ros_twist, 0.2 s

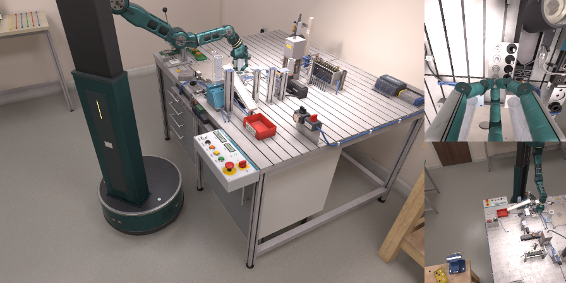R 481 -454 100, 0 0 -100, -43 90 0, 3, tips 0 -11 152, 9 5 152, -8 4 152. Base. Camera -1108 -1016 887, 72 33 -61, 41 -91 -1

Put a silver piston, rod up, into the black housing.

twist: {linear: {x: -0.027, y: 0.029, z: 0.147}, angular: {x: 0.00, y: 0.00, z: 0.00}}
gripper: {position: 0.000}
thumb: {thumb_x: 0.000, thumb_y: 0.000, thumb_z: 0.000}
index: {index_x: 0.000, index_y: 0.000, index_z: 0.000}
middle: {middle_x: 0.000, middle_y: 0.000, middle_z: 0.000}
cmd_vel: {linear: {x: 0.000, y: 0.000}, angular: {z: 0.00}}
